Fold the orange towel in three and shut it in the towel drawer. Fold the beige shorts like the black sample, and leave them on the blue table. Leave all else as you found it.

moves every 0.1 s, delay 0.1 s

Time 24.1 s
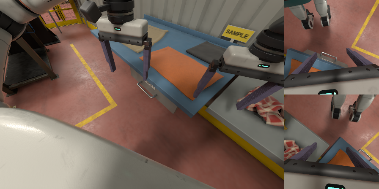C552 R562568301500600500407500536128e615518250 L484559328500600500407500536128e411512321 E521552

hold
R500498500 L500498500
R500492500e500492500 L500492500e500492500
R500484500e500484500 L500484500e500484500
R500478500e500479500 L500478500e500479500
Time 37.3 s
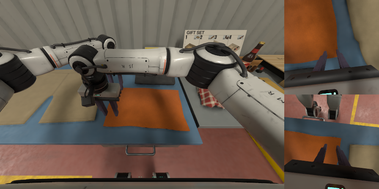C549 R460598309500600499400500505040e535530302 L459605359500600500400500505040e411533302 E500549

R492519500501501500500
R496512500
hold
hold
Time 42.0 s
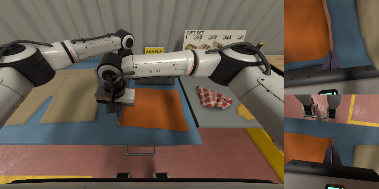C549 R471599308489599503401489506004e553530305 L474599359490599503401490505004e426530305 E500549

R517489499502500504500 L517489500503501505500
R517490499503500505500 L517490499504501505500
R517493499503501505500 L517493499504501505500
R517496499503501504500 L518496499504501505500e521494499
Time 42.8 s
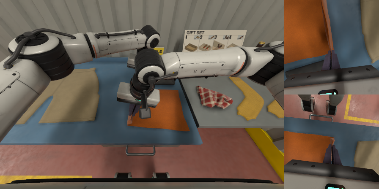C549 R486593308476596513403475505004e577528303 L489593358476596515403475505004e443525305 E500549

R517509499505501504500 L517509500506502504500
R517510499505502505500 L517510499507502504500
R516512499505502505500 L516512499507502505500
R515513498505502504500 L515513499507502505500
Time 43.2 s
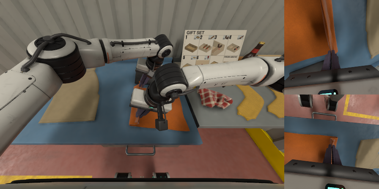C549 R494597307470593521405468505004e589532299 L496597357471592525405469505004e451526304 E500549

R514514499505502504500 L514513500507503504500
R514513499505502504500 L514513500506503503500
R513513498504502503500 L513514499506503503500
R512513499504502503500 L512513500506502503500
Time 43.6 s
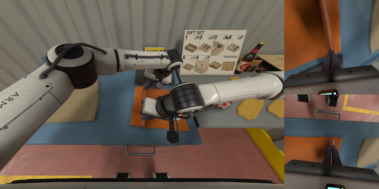C549 R500603307465589529408462505004e598537294 L503603357467588535407463505004e458530303 E500549

R511512499504501503500 L511512500506502503500
R510511498504501503500 L509511500506503503500
R505506498 L506506500
R502502499
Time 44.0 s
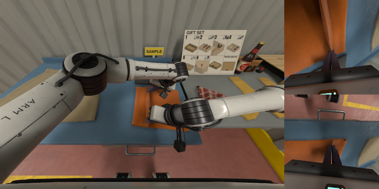C549 R505608307462585536409458505004e605542288 L508608357464583543409458505004e464534301 E500549

hold
hold
R501500499500500498540 L501500501500500498540
R503500500500500495540 L503500501500500496540
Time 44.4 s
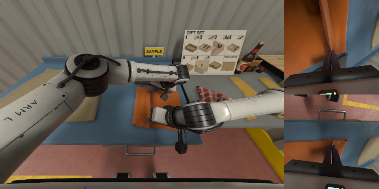C549 R505608307462585536410457505004e606543288 L508608356464582544409458505004e465534300 E500549

R506500499499500493540 L506500501499500494540
R509500499497500492540 L508500501498499492540
R511499500497499491525 L510500499497499491540
R510500500497499491500 L510501499497500491540
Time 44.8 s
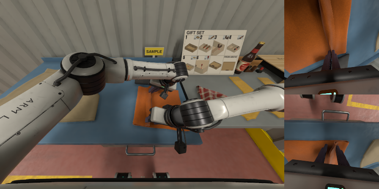C549 R508608306470589535406466505044e603540290 L511608357471586543406466505004e462534301 E500549

R508500500497500492500 L509501499497500491540
R506500501498500493500 L506500500498499493538
R503500500 L503499500499499496500
R501500500499500498500
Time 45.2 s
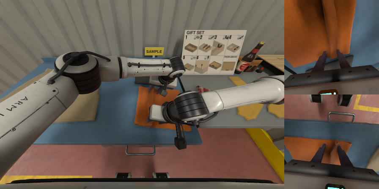C549 R512608306480593531403478506050e599537293 L514608356482590539403478505044e458534303 E500549

hold
hold
hold
hold
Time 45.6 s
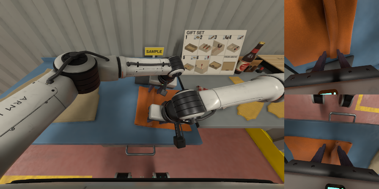C549 R512608306482594530402479506050e598536294 L515608356483591539402479505044e458534303 E500549

hold
hold
R502501500498499496500 L502501500498500495500
R504503500496499491500 L504502500495500491500
R506503500496500490500 L505503500495500490500
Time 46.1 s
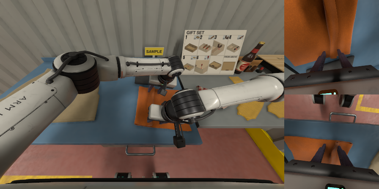C549 R512608306484594529402482505050e597536294 L515608356485591538402482505050e456534303 E500549

R509502499497500490500 L509502500497499490500
R512501499497500492500 L512501499498499492500
R513501499497500493500 L513501499498500493500
R514501499498500494500 L513501499498500494500
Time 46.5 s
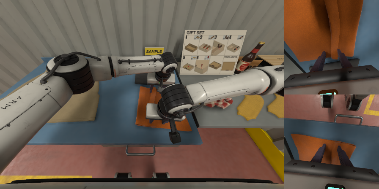C549 R516609306498597524400496506050e592533298 L519609356498595532400496505050e452536304 E500549

R514500500500500495500 L513500500499500495500
R514500500500500496500e504492498 L514500499500500496500
R513499499500500497500e507495497 L514500499500500497500
R512498499e510498495 L513498499
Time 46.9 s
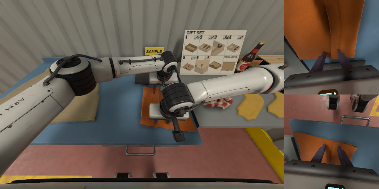C549 R522609306505597522400504506050e592531297 L524609356505595531400504505050e453538304 E500549

R512496499e509498494 L512496499
R509493500e508494495 L509492500
R505491500 L506490500
R502494500 L502494500
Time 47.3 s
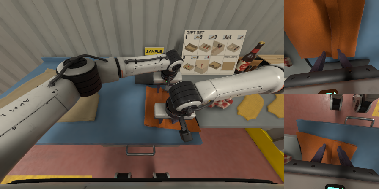C549 R527607305506597522400505506050e596530295 L529607356506595530400505505050e457537303 E500549

R501498500
hold
hold
R492500502498500499500 L495501499497501499500
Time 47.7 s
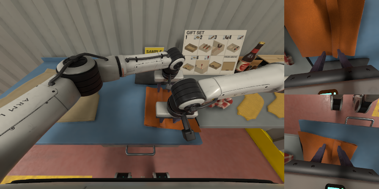C549 R527606305506597522400505506050e597529294 L530606355506595531400505505050e458536303 E500549

R485501504496500498500 L489502499494501498500
R486505503493500499500 L489505500490500499500
R492507501492501500500 L493507500488500501500
R498508500493501501500 L498508499488501501500
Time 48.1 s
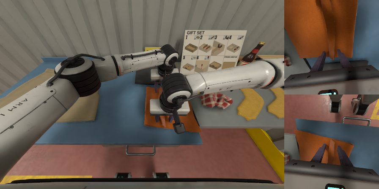C549 R523607306508599514400507505050e592529297 L527607355508598520400507505050e456537303 E500549

R499508500495500501500 L499508499491501500500
R500506500 L500507499495501500500
R500505500 L501505500
L500502500500500501497
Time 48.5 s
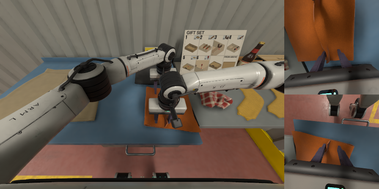C549 R522610306507599508400507505050e591532297 L526610355508599508400507506050e464539300 E500549

L500501501500499500509
L500501501500500500490
L500501500
hold
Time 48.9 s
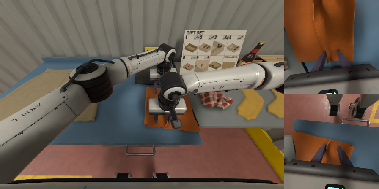C549 R522610306507599509400507505050e591532298 L526610355507599508400507506047e465540300 E500549

L500500500500500500506
hold
hold
hold
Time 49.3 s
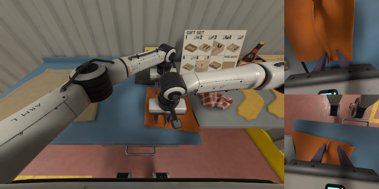C549 R522610306507599509400507505050e591532298 L526610355507599508400506506042e465540300 E500549

hold
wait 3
R497501500 L496501500
R492501500 L491501501
R488501500 L487501501
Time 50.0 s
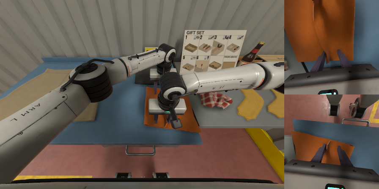C549 R521610306507599509400507505050e591532298 L525610355507599508400506506050e464540300 E500549

R487501501 L486501501e481498506
R486501501 L485501501
R485500501 L483501501
R484501501 L482500501
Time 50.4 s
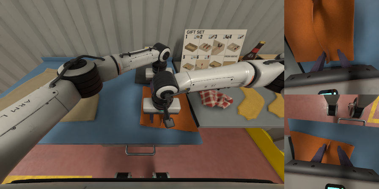C549 R516609307507599509400507505050e586532300 L519609355507599508400506506050e456538303 E500549

R483501501 L482501502
R483501501 L483501502
R484501501 L483501501
R485501501 L484501501
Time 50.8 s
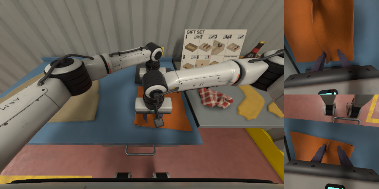C549 R509609307507599509400507505050e578532303 L512609356507599508400507506050e447539305 E500549

R486501501 L486501501
R488501501 L488501500
R491500501 L489500500
R495495501499500501500 L494495501499500501500
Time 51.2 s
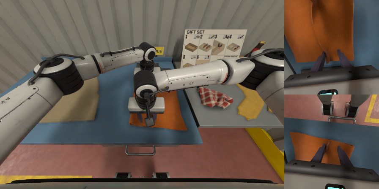C549 R503609307507599508400507505050e572533304 L505609356507599508400507506050e441539305 E500549

R499489501498500502500 L499489501
R504481500 L505481500499500501500
R508476499 L508476499
R514476499 L514475499e515484499
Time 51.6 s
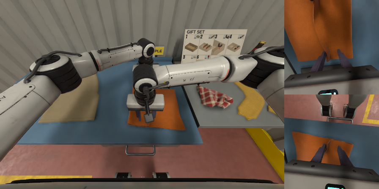C549 R502605307505600507400505505050e573531304 L505605356506600507400505505050e441536305 E500549

R516478500 L516478499
R511487500 L512487499
hold
R500500500
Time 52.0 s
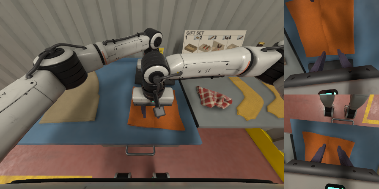C549 R508597307505600507400505505050e579527302 L510597356505600507400505506050e447532305 E500549

hold
R502500500500500500492 L500500500500500500492
R508500500
R514499500 L500500499
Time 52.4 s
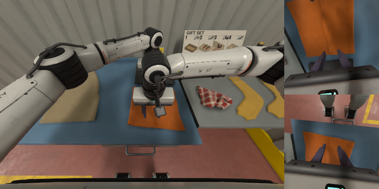C549 R508597307505600507400505505050e580527302 L510597356506600507400505506050e447532305 E500549

R520499501499501500500 L499500496
R523499501 L497500493
R525499502499500501500 L495500488
R527498504 L494499483500501500500
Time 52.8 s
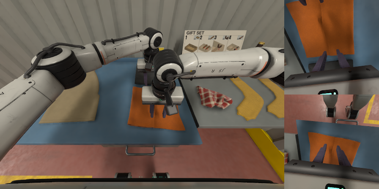C549 R516597307505600506400505506042e588527299 L510597354506600507400505505042e445532305 E500549

R529498506 L495498480501502501500
R530498508499501500503 L495498477501501501503
R531498512 L497498475500501501500
R531499515499500500500 L499499474500502500500e488496500
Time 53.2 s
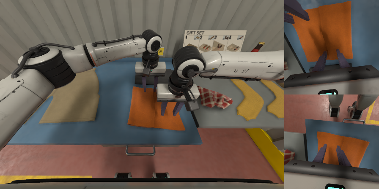C549 R529596310504600505400503506042e600528292 L507596346505600509400504507042e437532306 E500549

R529499519499500500500 L502499472500502500495e492494500
R527499523499501500503e514498488 L504499471
R523500527499501500494 L507500471500501501500
R520501529 L511500471500502501505
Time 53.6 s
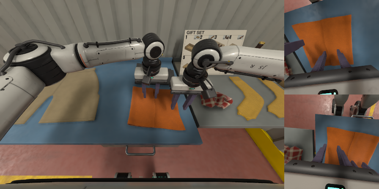C549 R542595318503600503400503507045e609527286 L508595333505599509401504509045e433530306 E500549

R516503531500500501500 L515501472500502501500
R511504533500500501504 L518502473501502501500
R506505533500500500515 L520503475
R503506533500501500500 L521504477500502500500
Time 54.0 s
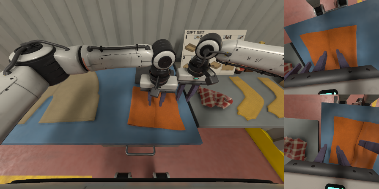C549 R549596332501600502400501507039e608529286 L514596321503599511401502512040e437530306 E500549

R500508531500501501492 L523505480500502500500
R497510529500500501492 L524506482501502500500
R495511526 L524507484
R493512523 L524508486501501500500
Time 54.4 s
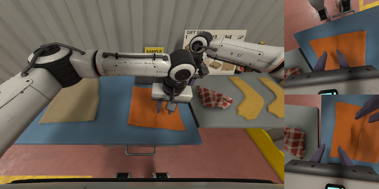C549 R549599345500600500400500508054e601531292 L524598312503599512401502515040e447531305 E500549

R492513519 L523509489501502501500
R493513515500501500493 L521510490e523502495
R494512510 L519510492501501500500e519501495
R495509506 L517511495
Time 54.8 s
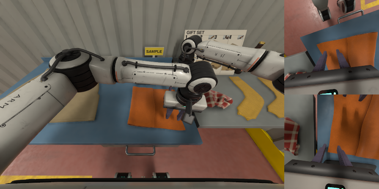C549 R546605354500600499400500508047e594533296 L534602307502599513401500517040e458533303 E500549

R498504503 L514512497501501500500
R499502501 L511512498
R500506500 L506511499
R500510500 L501511500
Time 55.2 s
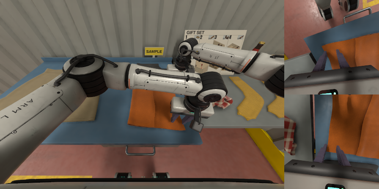C549 R545607356500600500400500508040e592535297 L540607305502599514402499518040e464535301 E500549

R500510500 L500509500
R500507500 L500506500
R500504500 L500504500
R500503500 L500504500
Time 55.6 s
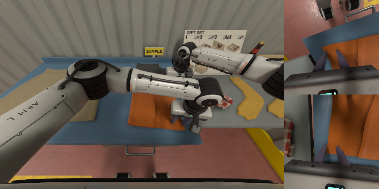C549 R545611356500600500400500508040e592537297 L541611305502599514402500518040e465537300 E500549

R500503500
hold
R500502500
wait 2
R500499500
R499497500
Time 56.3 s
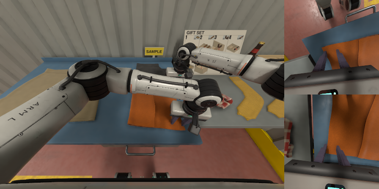C549 R545612356500600500400500508040e592537298 L541611305502599514402500518040e465538300 E500549

R496498500
R494499501
R496502501
R499504500
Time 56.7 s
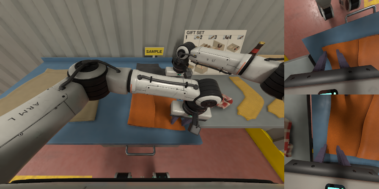C549 R543611356500600500400500508040e591536298 L541611305502599514402500518040e465538300 E500549

R500504500
hold
hold
R500502500500500500496 L500502500500501500496
hold
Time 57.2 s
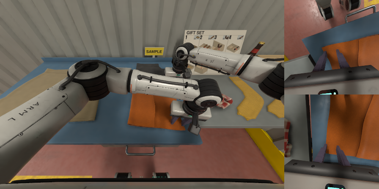C549 R543612356500600500400500508040e590537298 L541611305502599514402500518040e465538300 E500549

hold
hold
L500502500499500500496
R500502500500500500496
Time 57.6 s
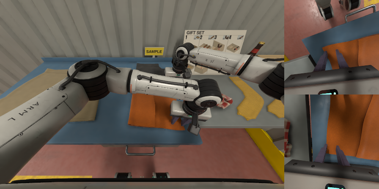C549 R543612356500600500400500508036e590537298 L541611305503599514402500519036e465538300 E500549

L500502500500500500496
R501502500500500500496
L500502500500500500496
R501502500499500500496
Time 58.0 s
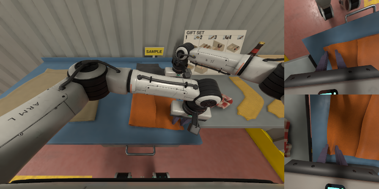C549 R543612356500600500400500508028e590537298 L541612305503599514402500519029e465538300 E500549

L500502500500500500497
R501502500500500500497
hold
hold
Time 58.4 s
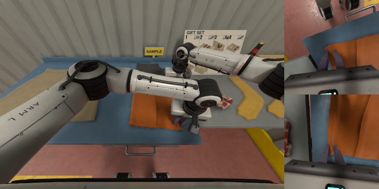C549 R543612356500600500400500508022e590537298 L541611305503599514402500519022e465538300 E500549

R500502500 L499502500
R498502500 L497502500
R496502500 L495502500
R494502500 L493502501
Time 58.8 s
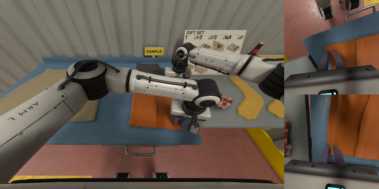C549 R542612356500600500400500508021e590537298 L540611305503599514402500519022e464538301 E500549

R495502500 L494502501
hold
hold
hold
R498502500500500500492 L497502500499500501492
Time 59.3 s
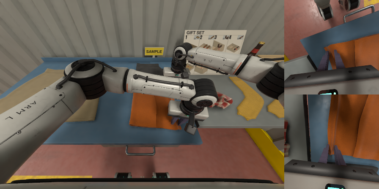C549 R541612356500600500400500508021e589537299 L539611305503599514402500519022e462538301 E500549

R497502500 L496502500
R496502501 L495501501500499500500
R495501501 L495501501
R496502500 L496502500500500500494
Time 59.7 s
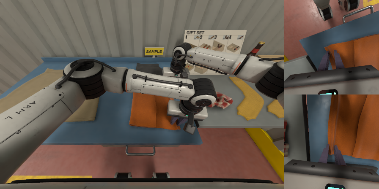C549 R540612356500600500400500508020e588537299 L538611305503599514402500518014e461538302 E500549

R497502500500500500495 L497502500
L498502500500500501497
R500502500500500500497
hold
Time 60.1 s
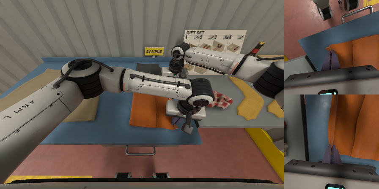C549 R539612356500600500400500508008e587537299 L537611305503599514402500518004e460538302 E500549

hold
R496495501499500499500 L495495500499500499497
R492488501499500498497 L491488500499499498500
R489484501500500497500 L489485501500498497500
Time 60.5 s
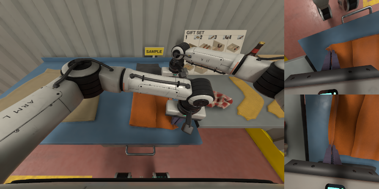C549 R538611356500600500400500508005e586537300 L536611305503599514402500518004e459537302 E500549

R489484501501500497500 L489485501500498498500
R488485501500500497500 L488485501499498498500e483491504
R487485501500500497500 L487485501499498497500e481491504
R486485501501500497500 L486485501500498497500
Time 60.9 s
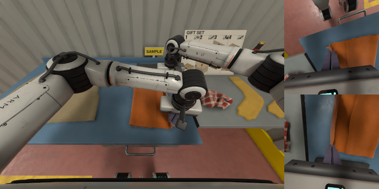C549 R533604356505600500400505508004e581533302 L531604306506599514401504516004e451534304 E500549

R486485501501500497500 L485485501500498497500
R486486502500500496500 L485486501499498496500
R485487501500500496500 L485488501499497496500
R484489501501500496500 L484489501500497497500
